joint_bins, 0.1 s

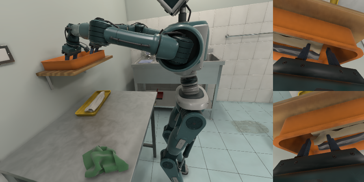R joints 108 21 -101 57 91 -69 -142, 693 -153 1193, 51 6 -86, -1 100 6, 54. L joints 108 12 -102 50 93 -69 -142, 697 99 1189, 50 -6 -86, 3 100 -5, 54. Torso joints 472. Base. Camera 66 767 1330, 28 -86 -42, -96 -26 -10

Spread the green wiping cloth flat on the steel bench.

129 128 129 128 128 127 127 125 129 128 129 128 128 127 127 125 128 128 128 128
